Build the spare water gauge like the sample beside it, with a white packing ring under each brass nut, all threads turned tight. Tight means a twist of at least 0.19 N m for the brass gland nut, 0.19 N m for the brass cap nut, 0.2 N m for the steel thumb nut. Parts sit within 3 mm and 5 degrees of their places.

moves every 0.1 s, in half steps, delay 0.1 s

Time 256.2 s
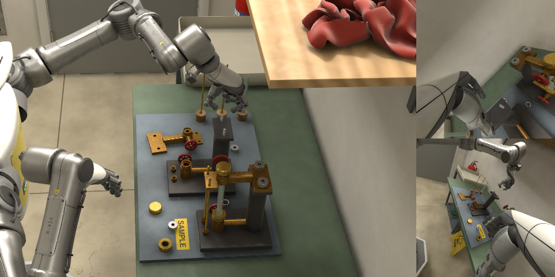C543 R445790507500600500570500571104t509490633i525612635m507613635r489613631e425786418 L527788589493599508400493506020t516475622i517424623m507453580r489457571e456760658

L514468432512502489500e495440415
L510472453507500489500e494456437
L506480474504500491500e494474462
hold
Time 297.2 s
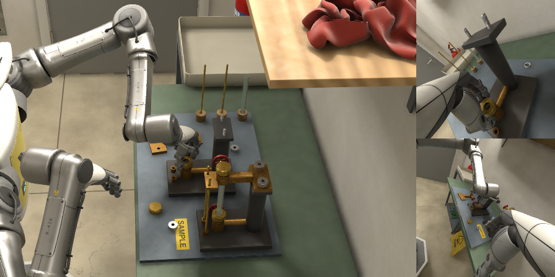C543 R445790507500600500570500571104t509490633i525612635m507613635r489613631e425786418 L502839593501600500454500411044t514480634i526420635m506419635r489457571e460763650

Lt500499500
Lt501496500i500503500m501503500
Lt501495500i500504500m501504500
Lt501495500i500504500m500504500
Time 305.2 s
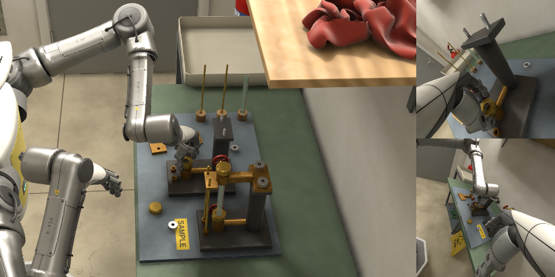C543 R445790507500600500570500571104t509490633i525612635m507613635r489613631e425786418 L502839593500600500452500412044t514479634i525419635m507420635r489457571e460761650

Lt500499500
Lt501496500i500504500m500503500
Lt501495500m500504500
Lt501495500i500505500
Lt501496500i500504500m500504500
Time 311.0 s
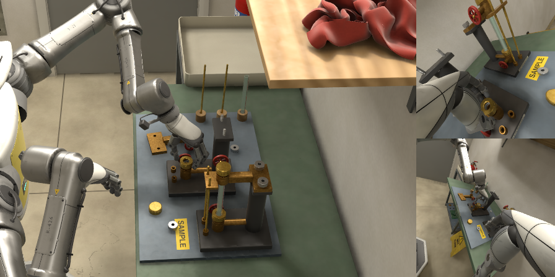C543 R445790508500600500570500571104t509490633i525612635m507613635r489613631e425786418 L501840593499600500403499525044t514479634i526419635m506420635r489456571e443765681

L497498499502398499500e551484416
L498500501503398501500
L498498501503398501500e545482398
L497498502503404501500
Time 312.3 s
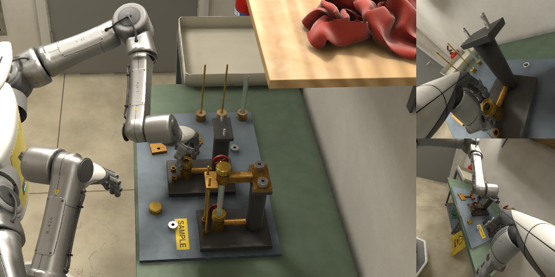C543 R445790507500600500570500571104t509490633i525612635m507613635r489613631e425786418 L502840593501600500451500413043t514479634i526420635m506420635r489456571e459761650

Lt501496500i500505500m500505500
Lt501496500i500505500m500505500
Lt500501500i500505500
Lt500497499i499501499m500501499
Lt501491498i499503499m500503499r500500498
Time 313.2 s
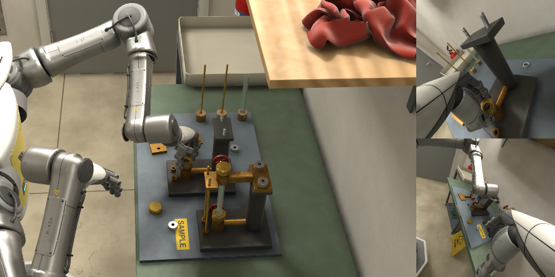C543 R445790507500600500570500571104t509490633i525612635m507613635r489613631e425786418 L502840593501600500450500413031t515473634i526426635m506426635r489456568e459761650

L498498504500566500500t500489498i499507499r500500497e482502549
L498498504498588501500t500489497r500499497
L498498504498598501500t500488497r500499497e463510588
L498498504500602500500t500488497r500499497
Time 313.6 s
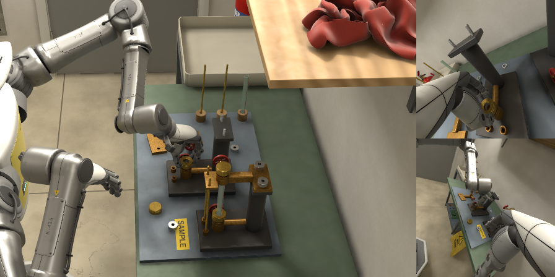C543 R445790507500600500570500571104t509490633i525612635m507613635r489613631e425786418 L502840593500600500413500451031t515473634i526426635m507426635r489456564e455762660

L497498502499604498500t500488497r500499497
L497498502497604499500t500488497e450518582
L498498504497602499500t500488497r500499499
L497498502498600501500t500489497r500499499
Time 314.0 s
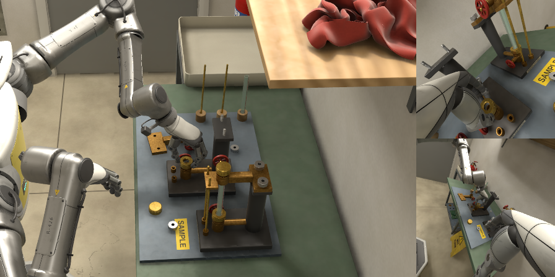C543 R445790508500600500570500571104t509490633i525612635m507613635r489613631e425786418 L501840593500600501403500526030t515473634i526426635m507426635r489455561e446765678

L497498502498594501500t500489497e474464510
L499498503497580499500t500489498
L499496503497568499500t500489498
L501498502500564500500t500489498e514506488
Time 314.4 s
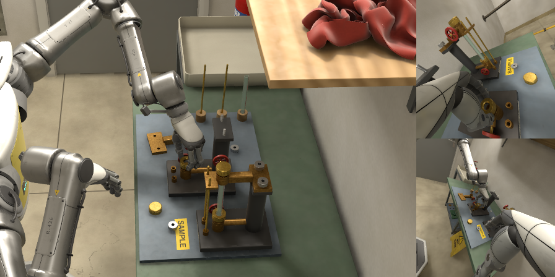C543 R445790507500600500570500571104t509490633i525612635m507613635r489613631e425786418 L501840593500600501439500580030t515473634i526426635m507426635r489454560e440759682

L500498500500568500500t500489498e527572507
L499498503498576501500t500488497e535606510
L499498503498578501500t500488497
L498496501499572503500t500489497
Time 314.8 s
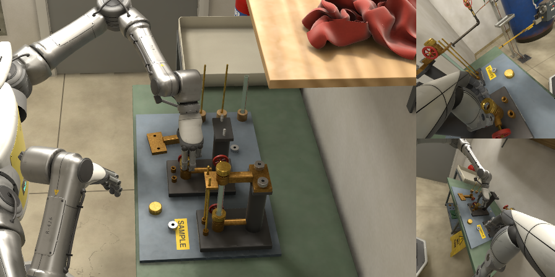C543 R445790508500600500570500571104t509490633i525612635m507613635r489613631e425786418 L502840593501600500488500599030t515472634i526426636m507426635r489454560e443770683

L497496499499554503500t500489498
L497496499498526501500t500489498
Lt500489497
Lt500488497
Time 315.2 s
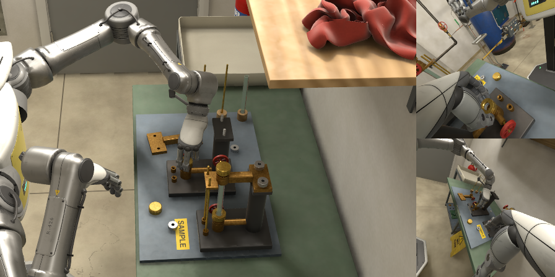C543 R445790508500600500570500571104t509490633i525612635m507613635r489613631e425786418 L502840593501600499520500598031t515473634i526426636m507426635r489454560e449779679

L498496501501500502500t500489497
Lt500489497
Lt500489497
Lt500494499i500503499m500503499
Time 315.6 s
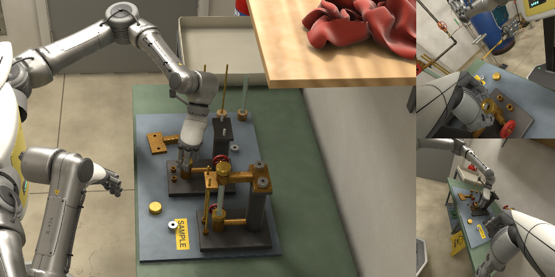C543 R445790508500600500570500571104t509490633i525612635m507613635r489613631e425786418 L502840593500600500520500598031t515473634i526426635m507426635r489454560e449779679

Lt500499500i500499500m500499500
Lt500501500
Lm500499500
Lt500501500i500499500m500499500
Lm500499500
Lt499504500i500495500m500495500r500500501
Lt499504500i500495500r500502505
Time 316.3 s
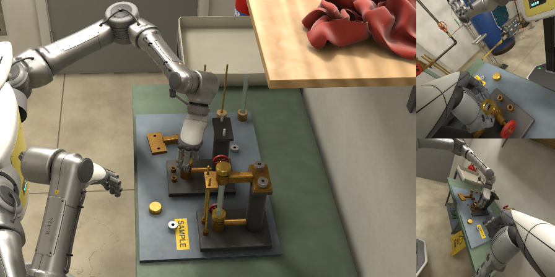C543 R445790508500600500570500571104t509490633i525612635m507613635r489613631e425786418 L502839593500600500520500598035t514475634i526424636m507424635r489454560e449779679

Lr500503507
Lr500503507
Lr500501506
Lr500500504
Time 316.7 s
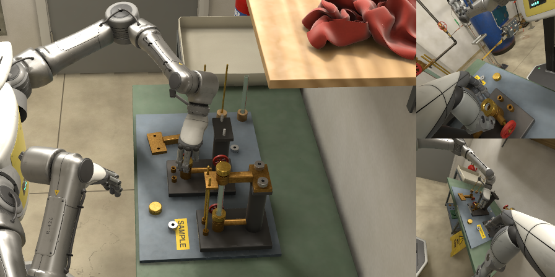C543 R445790508500600500570500571104t509490633i525612635m507613635r489613631e425786418 L502840593500600500520500598043t514479634i526420636m507420635r489457568e449779679

L497498502500484500500
L497498502500458500500r500500501
L497498502499438498500r500500501e470456524
L498500504501426497500
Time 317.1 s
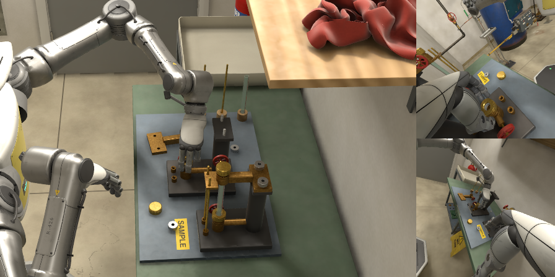C543 R445790508500600500570500571104t509490633i525612635m507613635r489613631e425786418 L502840593500600500499500600044t514479634i526420636m507420635r489457571e447777681

L499498503501422497500e470424504
L498498501499426498500
L496498500497430499500e484456496
L494500501497430499500
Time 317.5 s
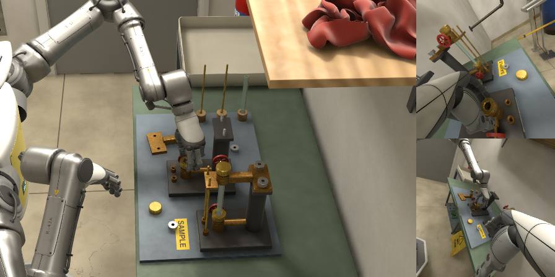C543 R445790507500600500570500571104t509490633i525612635m507613635r489613631e425786418 L502840593500600501446499584044t514479634i526420636m507420635r489457571e441762683

L496498500499420498500
L498498501499406498500
L498498501499398498500e536514463
L497498499499398498500
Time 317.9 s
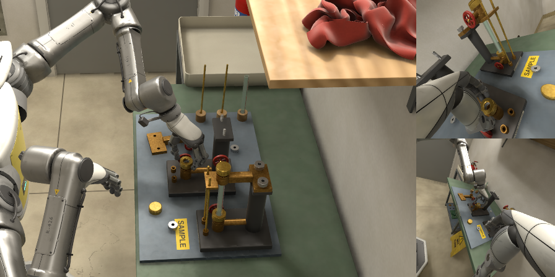C543 R445790508500600500570500571104t509490633i525612635m507613635r489613631e425786418 L501840593499600500406500535044t514479634i526420636m507420635r489457571e442764682

L499498498502398499500e550488423
L498500501503398501500
L498500501503398501500e548484403
L498498501503398501500
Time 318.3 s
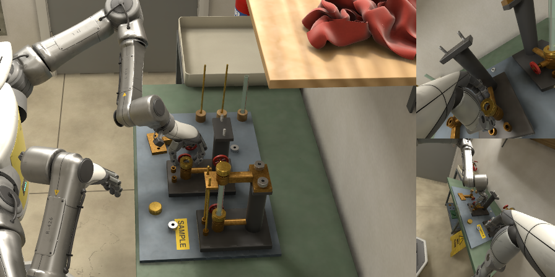C543 R445790507500600500570500571104t509490633i525612635m507613635r489613631e425786418 L502840593500600499408500460044t514479634i526420636m507420635r489457571e451763668

L496498500503410501500e534490414
L494498501503428501500
L495498503503458501500
L497498502501484502500
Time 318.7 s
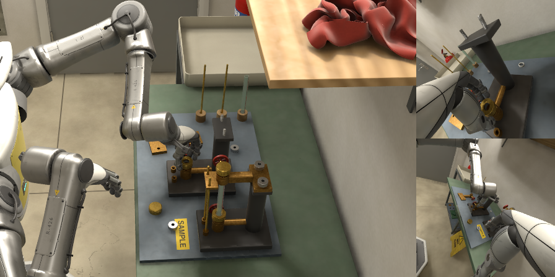C543 R445790507500600500570500571104t509490633i525612635m507613635r489613631e425786418 L502840593501600499447500415044t514479634i526420636m507420635r489457571e458760652

hold
hold
Lt500499500i500502500m500501500
Lt501496500i500506500m500505500
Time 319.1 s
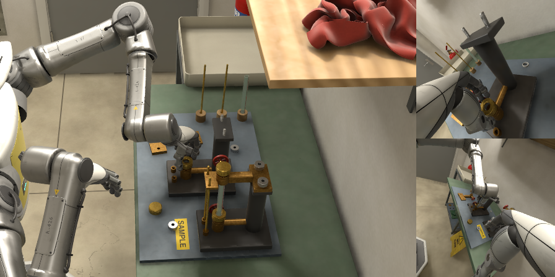C543 R445790508500600500570500571104t509490633i525612635m507613635r489613631e425786418 L502840593500600499450500413044t514479634i526420636m507420635r489457571e459760650

hold
Lt501496500i500506500m500505500
Lt501497500i499506500m500505500
Lt500497500i499501500m500505500
Lt500499500i499502499m500501499
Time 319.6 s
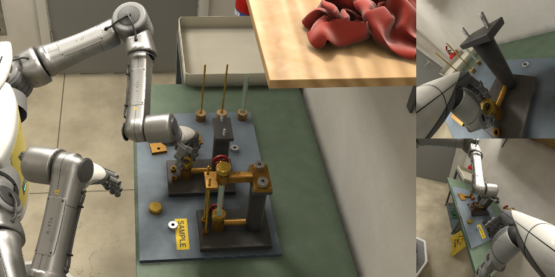C543 R445790508500600500570500571104t509490633i525612635m507613635r489613631e425786418 L502840593500600500450500413033t514475634i526426636m507426636r489457571e459760650

Lt500494499i499504499m500502499r500500499
Lt501490498i499507498m500504498r500500497
Lt500492499i500506499
L497498502500504500500t500492499i500507499r500500497
L498498501500526500500t500492499m499505499r500500497
L498498501500552500500t500492499r500500497
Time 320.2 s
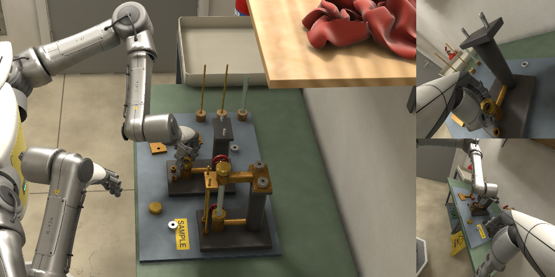C543 R445790507500600500570500571104t509490633i525612635m507613635r489613631e425786418 L502840593500600500447500416031t515474634i526427636m507426635r489457568e459760650

L497498502500576500500t500492498r500500497e478504561
L497500502500594500500t500492498m500504499r500499497
L497500502499602498500t500490497i499507498r500499497e459516590
L497498502497602499500t500489498m500505498r500499497
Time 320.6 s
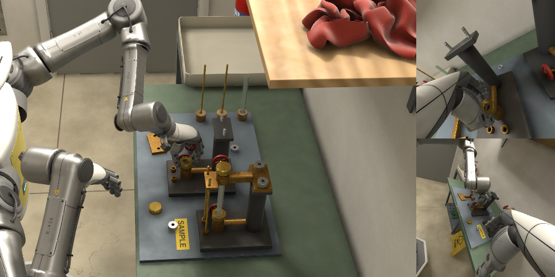C543 R445790508500600500570500571104t509490633i525612635m507613635r489613631e425786418 L502840593500600501408500461031t515474634i526427636m506427635r489456564e454761662

L497498502498602501500t500488497i499508498
L497498502498604501500t500488498r500499498e453514571
L497498502497604499500t500488497
L497500502498602501500t500488497r500498499e468476525
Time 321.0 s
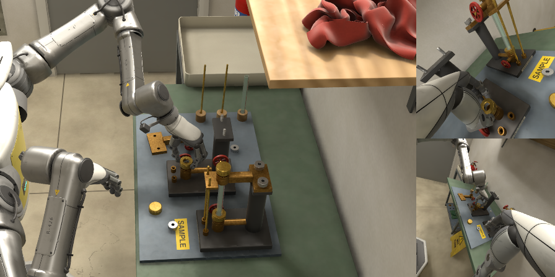C543 R445790508500600500570500571104t509490633i525612635m507613635r489613631e425786418 L502840593500600501407499537031t515473634i526427636m506427635r489455561e444764680

L497500502498588501500t500489497m500506498e483450491
L499498503497572499500t500489498
L501498502497564499500t499489498e507498492
L501498502500568500500t499489498e521568513
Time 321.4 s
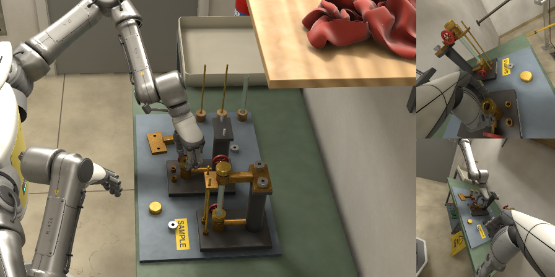C543 R445790507500600500570500571104t509490633i525612635m507613635r489613631e425786418 L502840593501600501446500584030t515473634i527427636m506427635r489453560e440756681

L499498503501576502500t500488497e533602513
L498498504499580503500t500488497m501504499
L497496502499576503500t499488498i498508498
L496496500498562501500t499489498
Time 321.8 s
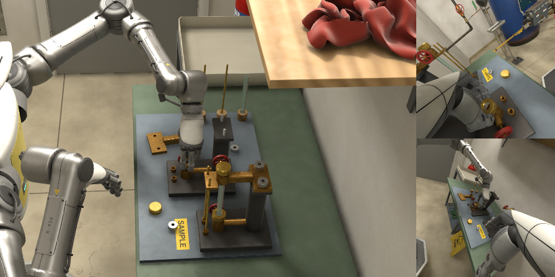C543 R445790508500600500570500571104t509490633i525612635m507613635r489613631e425786418 L502840593501600500500500600030t515473634i527427636m507427635r489453560e445772682

L497496502498534501500t499489498m500505498
L497496502t499488497
Lt499488497
Lt499488497
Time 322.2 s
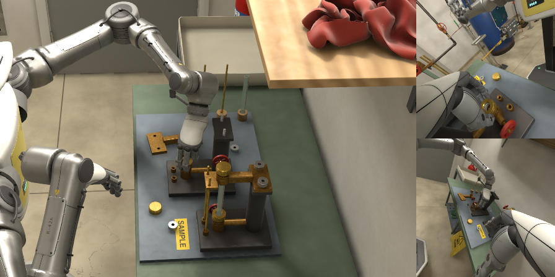C543 R445790508500600500570500571104t509490633i525612635m507613635r489613631e425786418 L502840593501600499521501598030t515474634i526427636m507427635r489453560e449779679

Lt499488497
Lt499488497
Lt499488497
Lt499488497
Lt499488498
Lt499488498
Lt499488497
Lt499489497i499507498m500504499
L497496502t500495499i499503499m500502499
L497494502t500500501i500499500m500499500
Lt500501500
Li500499500m500499500
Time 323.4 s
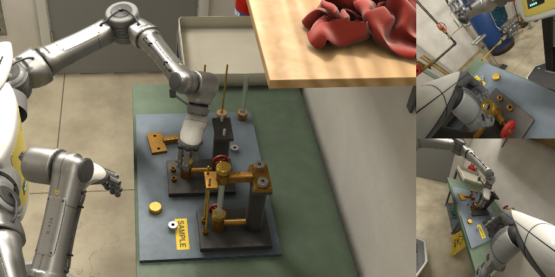C543 R445790508500600500570500571104t509490633i525612635m507613635r489613631e425786418 L501840593500600500521500598033t514475635i526426636m507426635r489453560e449779679

Lt500501500i500499500m500499500
Lt500502500i500498500m500498500
Lt499505500i500494500m500495500r500501502
Lt499504500i500494500m500495500r500502505
Lt500502500r500503507
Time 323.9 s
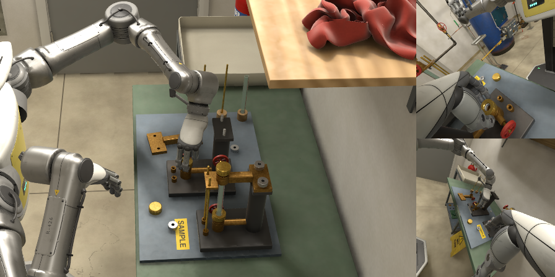C543 R445790508500600500570500571104t509490633i525612635m507613635r489613631e425786418 L501839593500600499521500598038t514478634i526423636m507423635r489453561e449778679

Li499499500r500502507
Lr500501506
hold
hold
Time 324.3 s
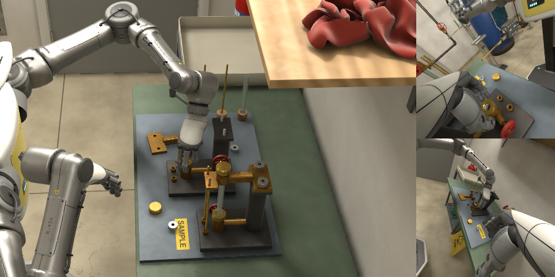C543 R445790508500600500570500571104t509490633i525612635m507613635r489613631e425786418 L501839593500600499521500598044t514480634i526419636m507420635r489457569e449778679

Lr500500501
L498498501500480500500e492486507
L499500503500454500500
L498500504502432499500
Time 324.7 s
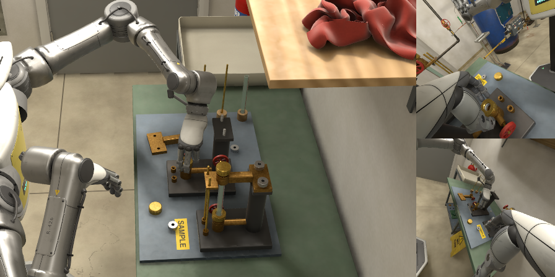C543 R445790507500600500570500571104t509490633i525612635m507613635r489613631e425786418 L502840593500600500505500600044t514480634i525420636m507420635r489457571e447775681

L498500504502420499500e465432515
L497496502499418498500e467414498
L496496500499424498500
L493498500497430499500e489502513
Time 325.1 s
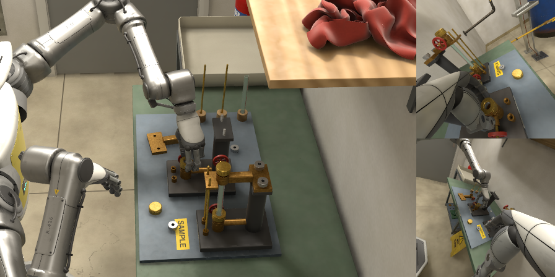C543 R445790508500600500570500571104t509490633i525612635m507613635r489613631e425786418 L502840593500600501454499589044t514480634i525420636m507420635r489457571e441763682

L496500500499424498500e504552523
L499500503499410498500
L499498503498402497500
L499496498501400497500
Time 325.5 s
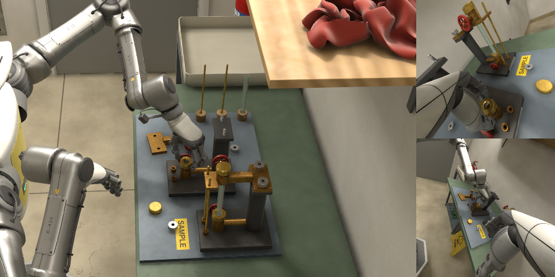C543 R445790508500600500570500571104t509490633i525612635m507613635r489613631e425786418 L501840594499600500411499546044t514480634i525420636m507420635r489457571e441767684

L499498498502400499500e550496434
L499498498502400499500
L498498501502400499500e550484411
L497498502502398499500e544472401
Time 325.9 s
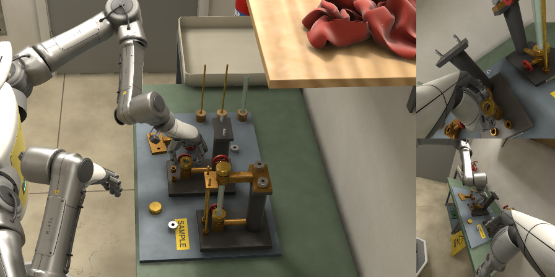C543 R445790507500600500570500571104t509490633i525612635m507613635r489613631e425786418 L502840593500600499404499473044t514480634i525420636m507420635r489457571e451768673

L497498502503398501500e537470400
L498498501503400501500
L498498501503408501500e521468407
L497498502504422502500e508452413
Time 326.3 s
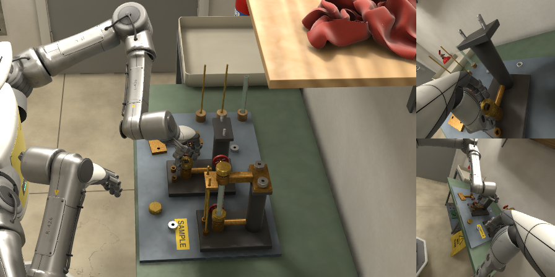C543 R445790507500600500570500571104t509490633i525612635m507613635r489613631e425786418 L502840593501600498455499411044t514480634i525420636m507420635r489457571e459761649

L497494502503446501500e502464435
L497496502503474501500
hold
L498498504
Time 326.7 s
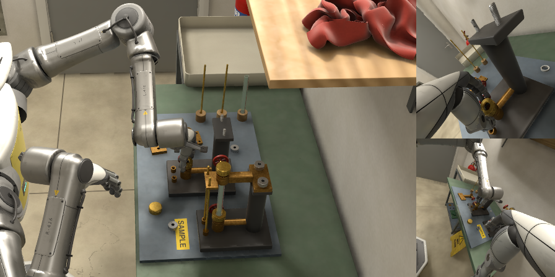C543 R445790507500600500570500571104t509490633i525612635m507613635r489613631e425786418 L502840593500600500479500402044t514480634i525420636m507420635r489457571e459756641

hold
hold
hold
hold
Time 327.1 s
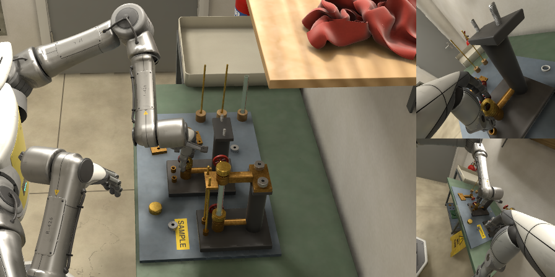C543 R445790507500600500570500571104t509490633i525612635m507613635r489613631e425786418 L502840593500600500479500402044t514480634i525420636m507420635r489457571e460756641

L498500501
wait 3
Lt501496500i500505500m500503500
Lt501494500i500506500m500505500
Li500506500m500505500
